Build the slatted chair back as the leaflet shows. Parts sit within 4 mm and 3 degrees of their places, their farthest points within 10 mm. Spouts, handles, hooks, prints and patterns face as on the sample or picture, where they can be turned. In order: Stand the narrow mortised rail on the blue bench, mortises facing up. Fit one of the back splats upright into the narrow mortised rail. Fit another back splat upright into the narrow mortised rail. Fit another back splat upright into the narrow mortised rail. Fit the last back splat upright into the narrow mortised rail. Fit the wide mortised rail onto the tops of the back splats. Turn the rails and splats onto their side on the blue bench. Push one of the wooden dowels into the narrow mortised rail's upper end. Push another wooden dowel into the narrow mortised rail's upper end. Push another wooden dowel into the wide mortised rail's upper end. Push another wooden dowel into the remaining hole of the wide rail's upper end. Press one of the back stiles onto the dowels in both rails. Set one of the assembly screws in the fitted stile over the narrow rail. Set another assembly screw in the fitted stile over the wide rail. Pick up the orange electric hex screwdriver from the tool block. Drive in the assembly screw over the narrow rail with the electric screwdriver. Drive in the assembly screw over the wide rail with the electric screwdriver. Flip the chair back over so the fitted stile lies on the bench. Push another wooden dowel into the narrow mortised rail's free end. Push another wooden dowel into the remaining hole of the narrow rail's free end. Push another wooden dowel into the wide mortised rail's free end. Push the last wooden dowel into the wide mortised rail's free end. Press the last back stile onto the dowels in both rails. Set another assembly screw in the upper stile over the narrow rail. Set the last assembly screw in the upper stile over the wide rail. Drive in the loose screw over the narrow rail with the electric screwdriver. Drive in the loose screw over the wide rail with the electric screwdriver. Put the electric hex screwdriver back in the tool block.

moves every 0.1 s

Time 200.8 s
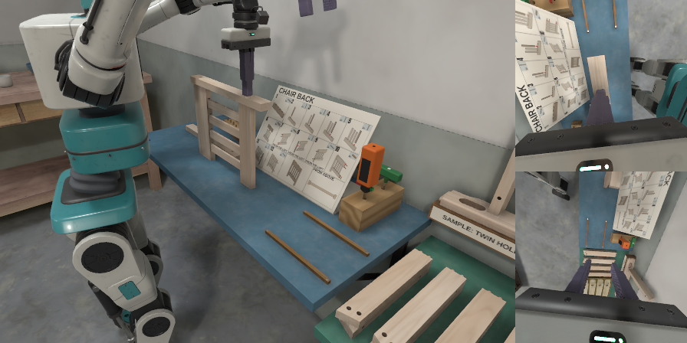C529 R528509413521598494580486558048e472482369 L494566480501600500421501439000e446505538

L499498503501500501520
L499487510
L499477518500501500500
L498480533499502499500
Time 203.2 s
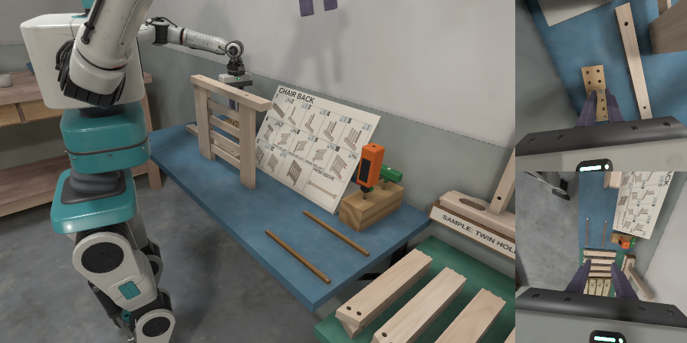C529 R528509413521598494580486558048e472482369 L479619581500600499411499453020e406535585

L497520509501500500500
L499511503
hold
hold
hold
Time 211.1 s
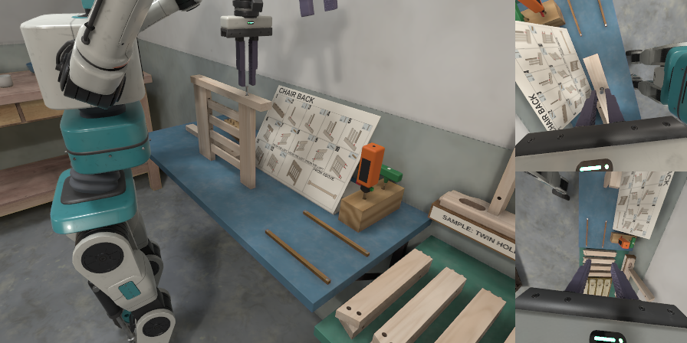C529 R529509413521598494580487558048e472482369 L494557482500600500411500454021e445503538

L497482528
L496494543
L496505550e483504536
L496513550e482507535
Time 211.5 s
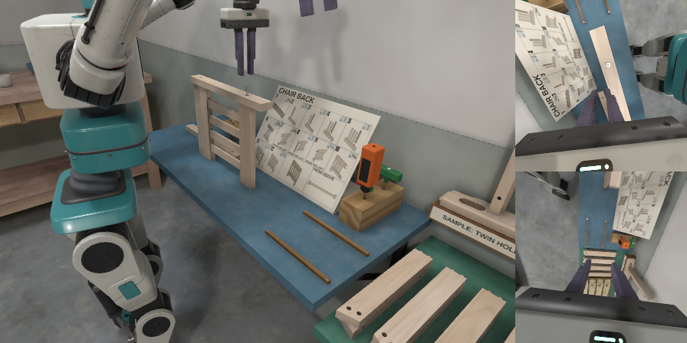C529 R528509413521598494580486558048e472482369 L492556501500600499411500454021e439502549

L496519548
L496523547
L497525546
L496526545
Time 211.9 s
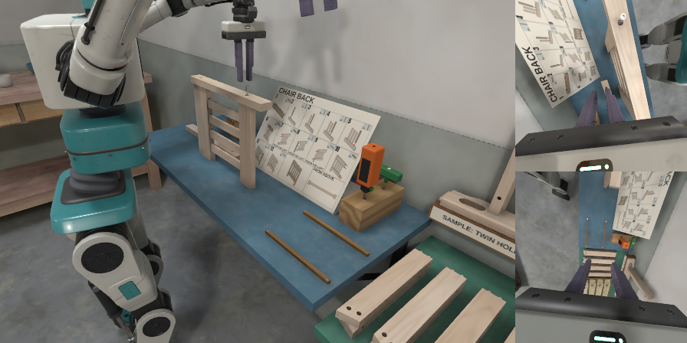C529 R528509413521598494580486558048e472482369 L491566521500600500411500454021e431509564

L496527545
L497527545
L497527544
L496527544
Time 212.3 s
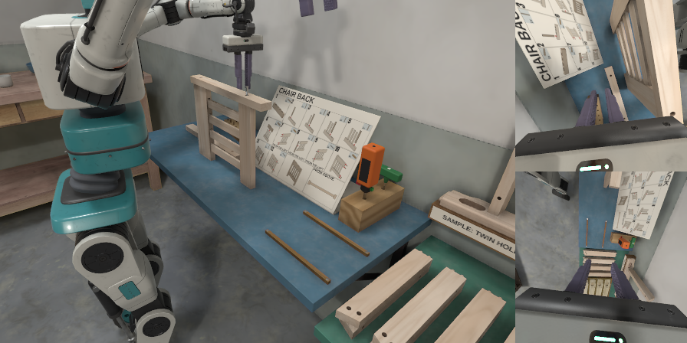C529 R528509413521598494580486558048e472482369 L489577539500600500411500454021e423516574

L496528544e482511515
L497528544e483511513
L497528543
L497531542
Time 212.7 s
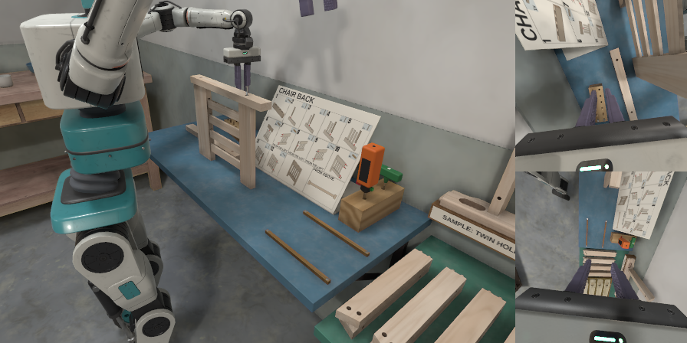C529 R528509413521598494580486558048e472482369 L487591560500600500411500454021e415523580

L497533540
L497535538
L498537537501499500500
L498538534
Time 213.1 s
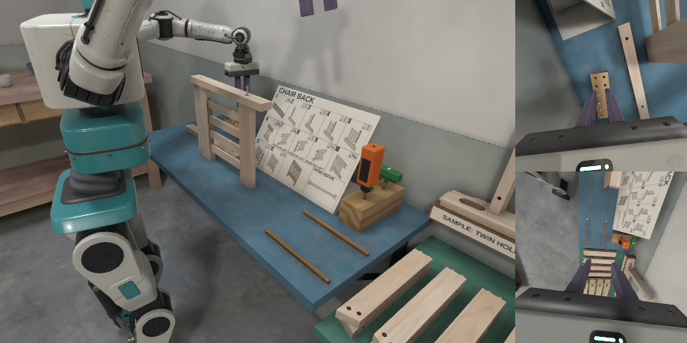C529 R528509413521598494580486558048e472482369 L486605575499600500411500454021e412530583

L498537529
L498534523
L499527514
L500520506
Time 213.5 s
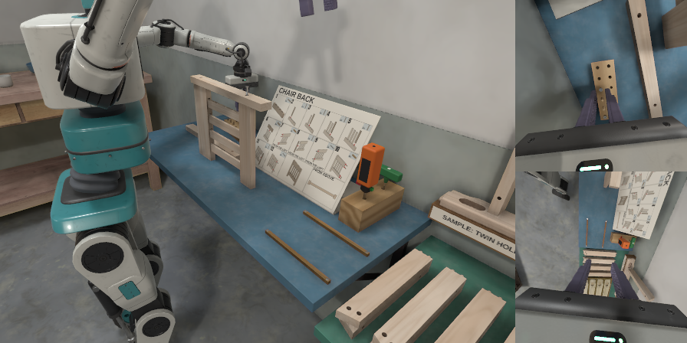C529 R528509413521598494580486558048e472482369 L485621586499600500411500454021e412537583

L500511502500500499500
hold
hold
hold
hold
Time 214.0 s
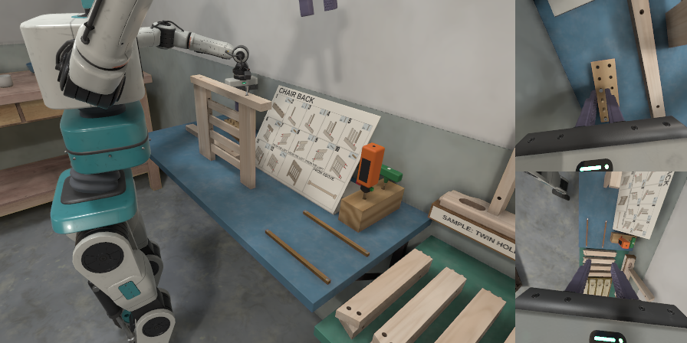C529 R528509413521598494580486558048e472482369 L485623586500600500411500454021e412538583

L501507500
L501514500
L500515499
L500512499
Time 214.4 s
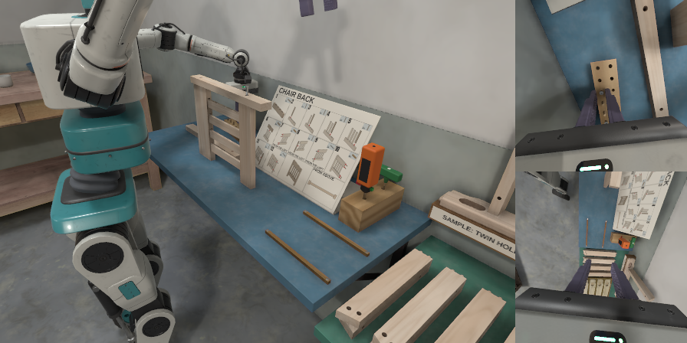C529 R529509413521598494580487558048e472482369 L485627586500600500411500454021e413540582

L500507500
hold
L500500500
L500500500500500500480
hold
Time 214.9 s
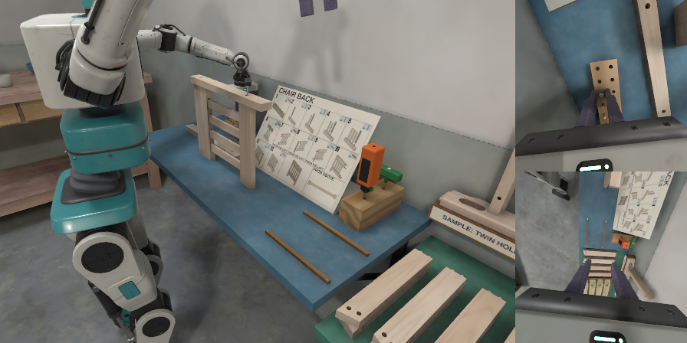C529 R528509413521598494580486558048e472482369 L485629586500600500411500454021e413541582

hold
hold
hold
hold
L500485500
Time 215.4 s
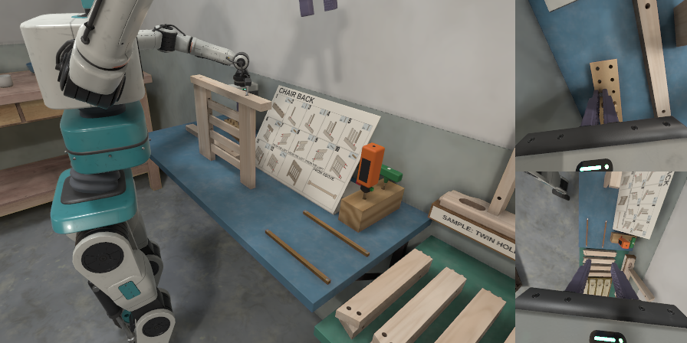C529 R528509413521598494580486558048e472482369 L485629586500600500411500454009e413541582

L500470500e496483503
L499462500
L498461498
L497460494
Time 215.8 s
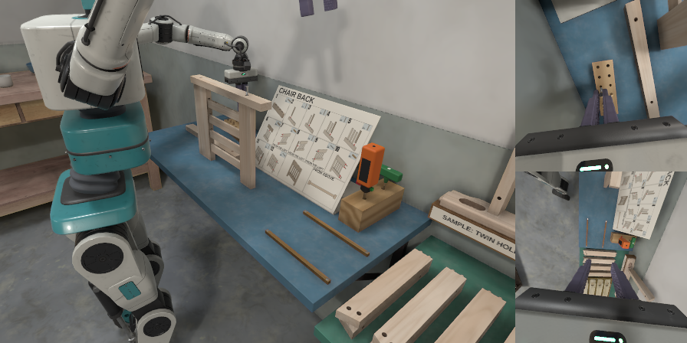C529 R528509413521598494580487558048e472482369 L485612585501600500411501454009e410534584

L493459489
L490455484
L488453480
L486453477
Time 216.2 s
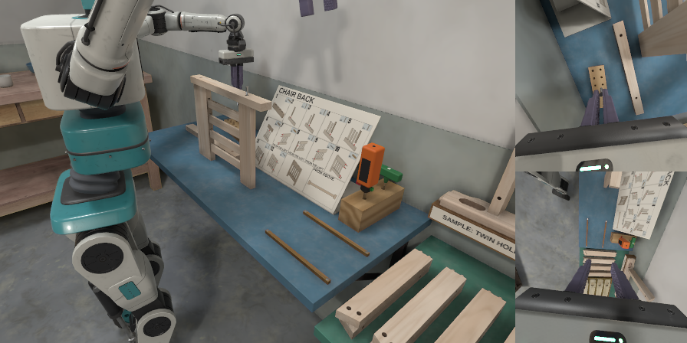C529 R528509413521598494580487558048e472482369 L480592578501600501411501454009e405526585

L484454474
L482457471
L481459469e492482499
L481459468e495479497
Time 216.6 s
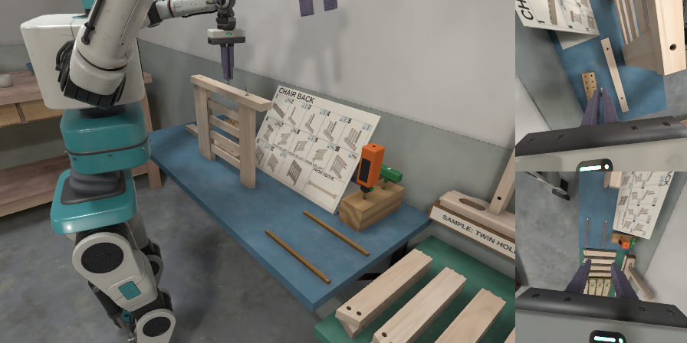C529 R528509413521598494580487558048e472482369 L473575567501600501411501454009e401519585

L480460468
L480461467
L480462466
L479463465500500501500
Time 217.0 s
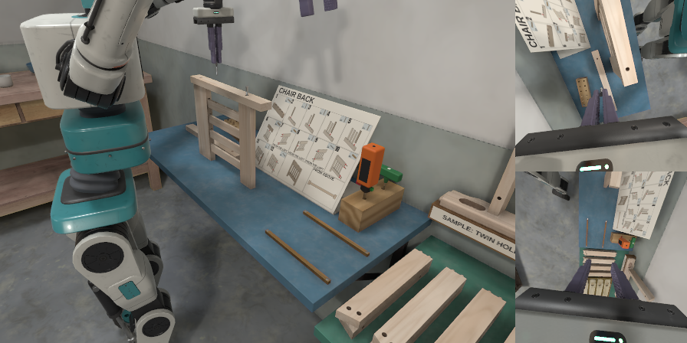C529 R528509413521598494580487558048e472482369 L463555550501600501411501454009e399511583

L478467464e498474490
L478479463e496476491
L479492465e498486494
L486505477e499496498
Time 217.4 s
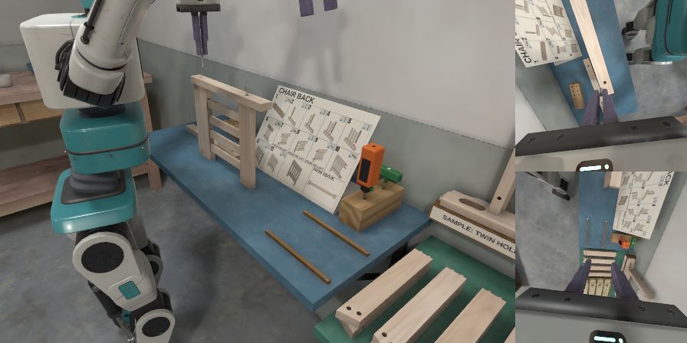C529 R528509413521598494580487558048e472482369 L454548535501600501411501454009e398502580

L494513489
L498511496
hold
hold
hold
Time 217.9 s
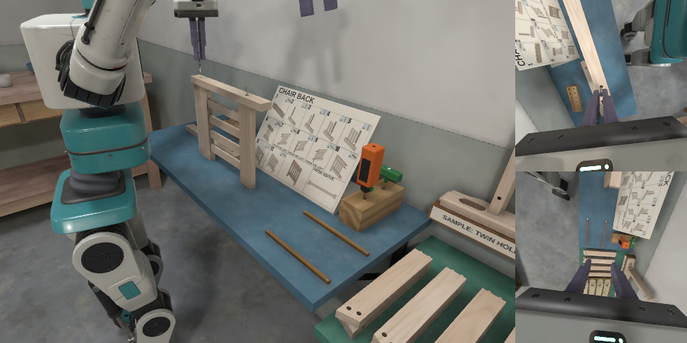C529 R528509413521598494580487558048e472482369 L453551533500600500411500454009e398503580

hold
L500503500
L499506499
L499508500
L500508500
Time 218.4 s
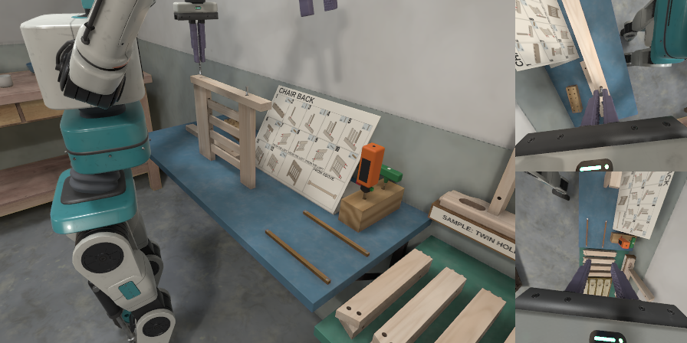C529 R528509413521598494580486558048e472482369 L453553533500600500411500454009e398504581

L501508500
L500508500
L500508500
L500507500
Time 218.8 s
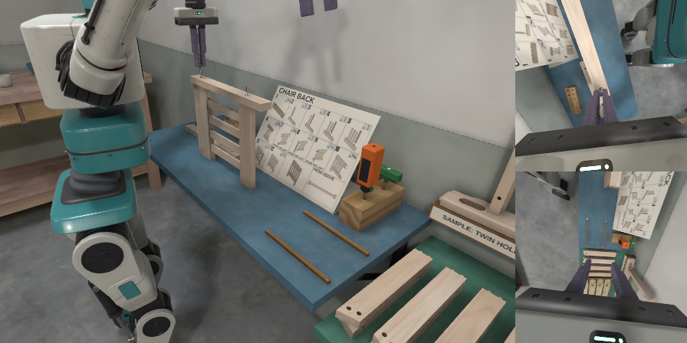C529 R528509413521598494580486558048e472482369 L453557533500600500411500454009e398505581

L500504500
hold
hold
L500504500
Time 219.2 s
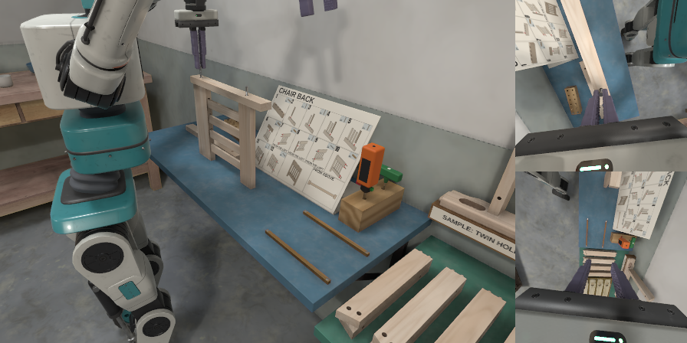C529 R528509413521598494580486558048e472482369 L453558533500600500411500454009e398506582

L500507500
L500507500
L500505500500500500512
L500503500
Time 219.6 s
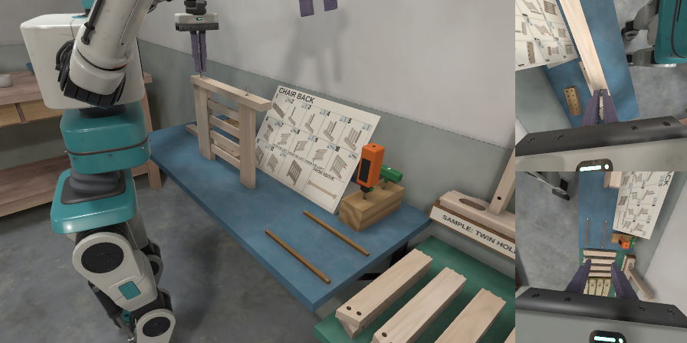C529 R528509413521598494580486558048e472482369 L453561533500600501411501454009e398507582

hold
hold
hold
hold
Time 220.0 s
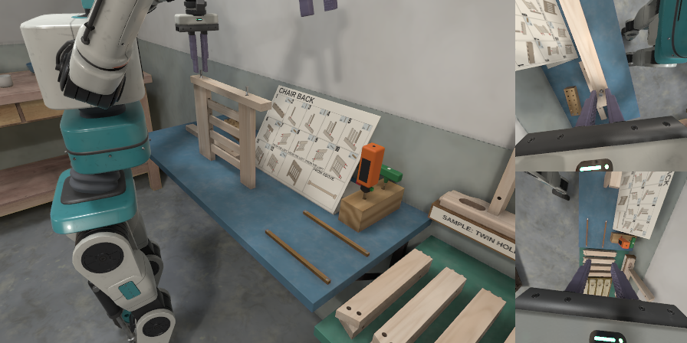C529 R528509413521598494580486558048e472482369 L453561533500600501411501454021e398507582

R501502501500500500518 L500499500
R509511504499500499500 L500492500
R518522507 L500485500
R525531510498501499500 L500485500
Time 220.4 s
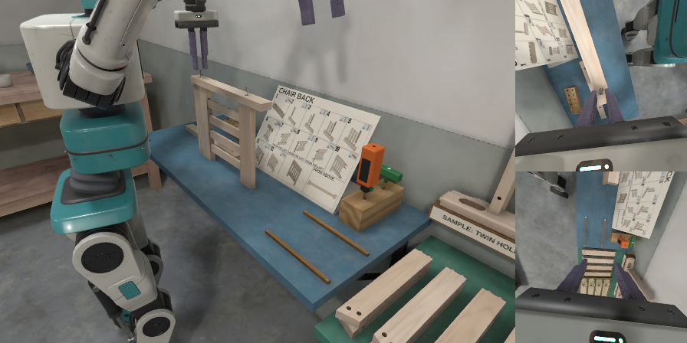C529 R532514415522597493580486558066e474484370 L453558533500600501411501454021e398506582

R528536511498501499500 L500489500
R528540512498501500500 L500494500
R528541511498501500500e516510513
R528541510497500500500e516510515
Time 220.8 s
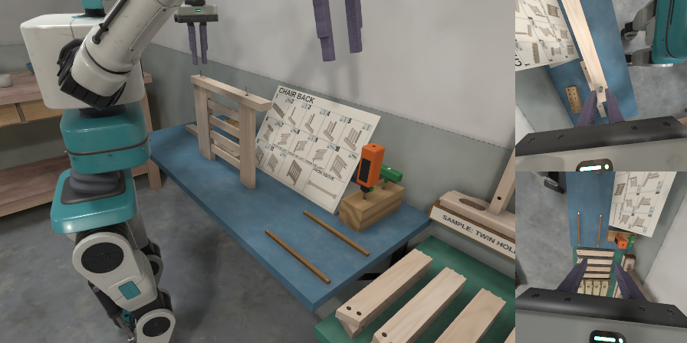C529 R545531420522597489581489557066e482488375 L453555533500600501411501454021e398505581

R527541510497499501500e517512517
R525543511498499502500
R525543511498500502500
R525543511498500502500
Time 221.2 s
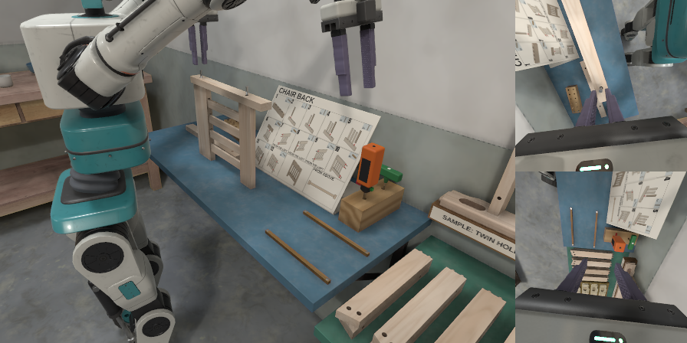C529 R556550424519597485581494558066e490495384 L453555533500600501411501454021e398505581

R524543512498499501500
R524542512498499501500
R525541512498500502500
R524537511
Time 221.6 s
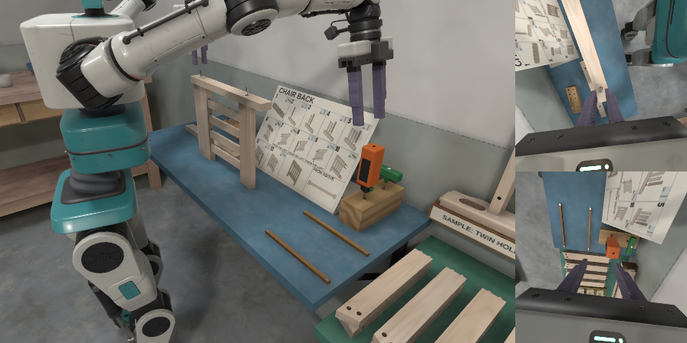C529 R567569430515597481581499559066e497506396 L453555533500600501411501454021e398505581

R522532509499499500500
R517523506499499500500
R512516505
R507508503
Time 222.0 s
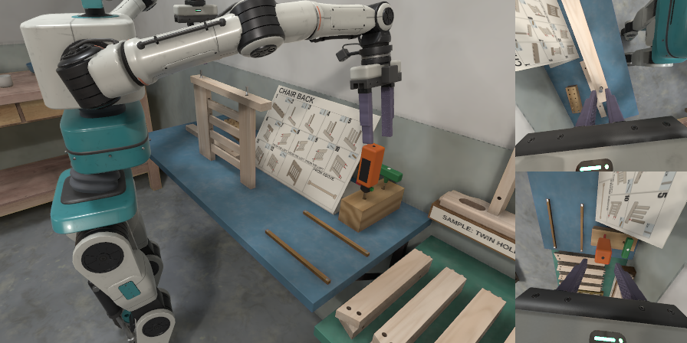C529 R575580433514597480581500559066e500515407 L453555533500600501411501454021e398505581

hold
hold
hold
hold
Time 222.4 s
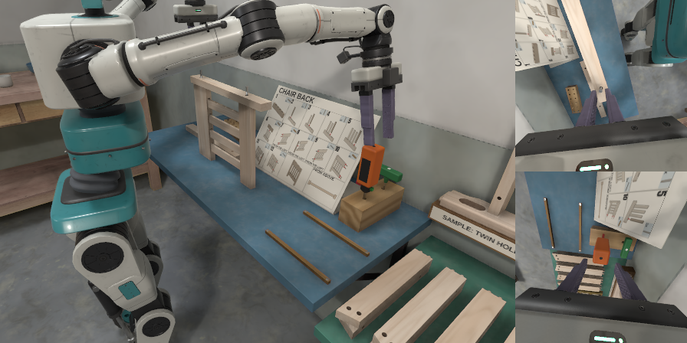C529 R575581433515597481580500559066e500516408 L453555533500600501411501454021e398505581

R493510508
R486521515
R490529510
R498534501501500500500
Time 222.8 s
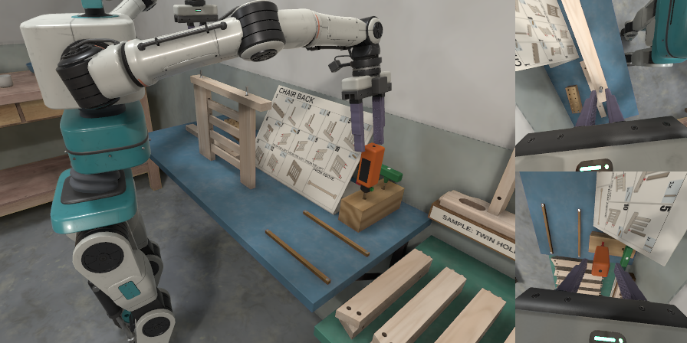C529 R571588437515597480580500559066e501517406 L453555533500600501411501454021e398505581

R504538495
R506537493e502515500
R505535493
R505533494
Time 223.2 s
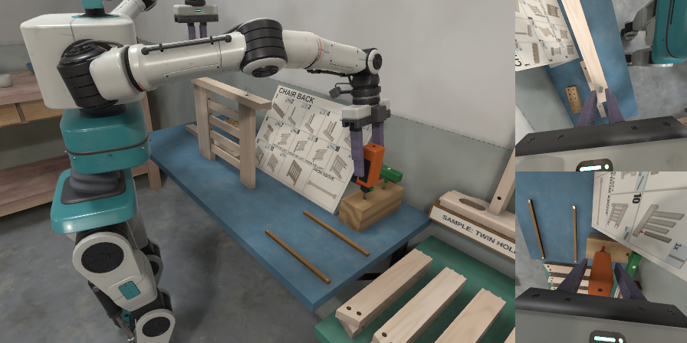C529 R573605434515597481581499559066e502524406 L453555533500600501411501454021e398505581

R505528495
R504520497
R502510498500500499500
R500503499
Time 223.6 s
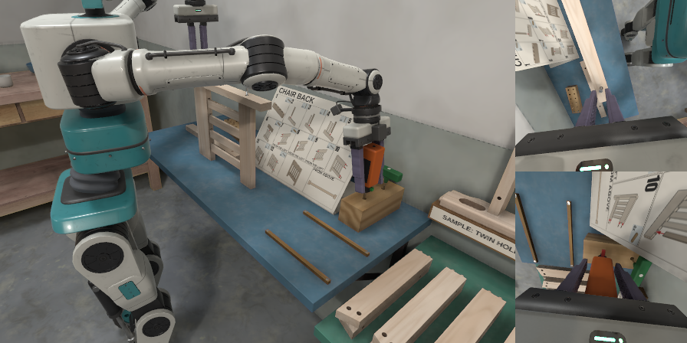C529 R575614433515597481580499559066e503530407 L453555533500600501411501454021e398505581

hold
R500499500500500500460
R500500500500500500460
R500500501500500500460
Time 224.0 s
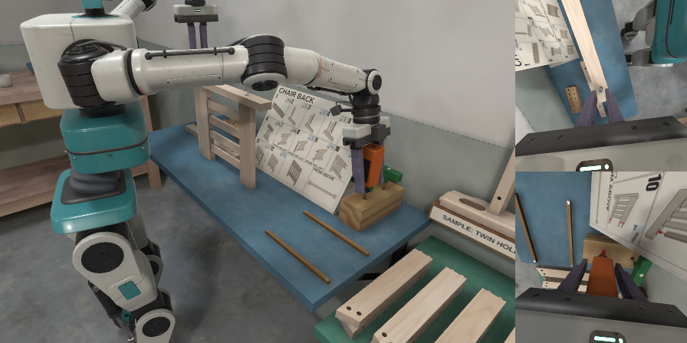C529 R575614433515597481581499559065e503530406 L453555533500600501411501454021e398505581

R500500500500500500460
R500500500500500500460
R500500500500500500490
R500500500500500500490
R500500500500500500490
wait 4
R500485500 L501489508502501500500
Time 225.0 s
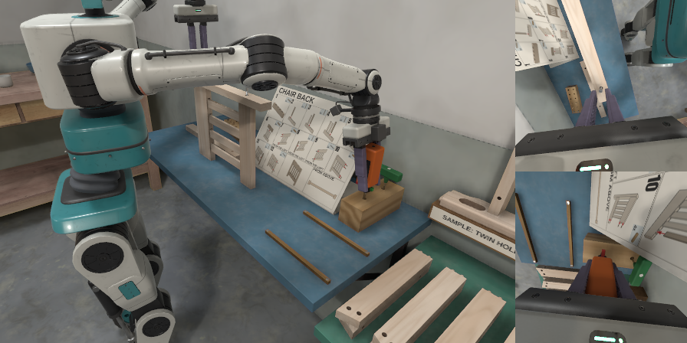C529 R575614433516597481581499559042e503530406 L453555533500600501411501454021e398505581

R500470500 L501479516504502499500e495491497
R500460500 L500479516504502499500
R499459500500500500500 L500485513503502499500
R497460501 L501492507
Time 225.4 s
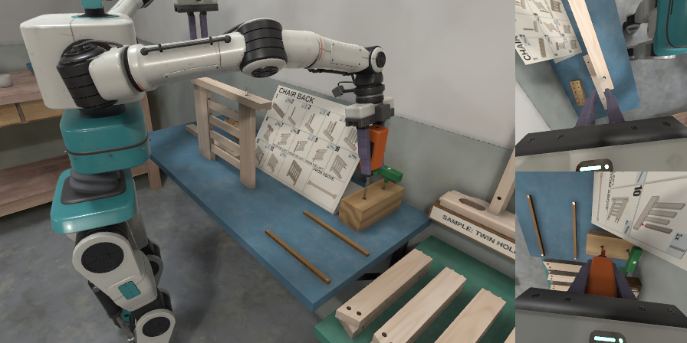C529 R575599433516597481580499559042e502522405 L453547540502600506410504457021e396502580

R493462501500500500500
R481464502501500499500
R469465503502499499500 L499500500
R461465503502499499500
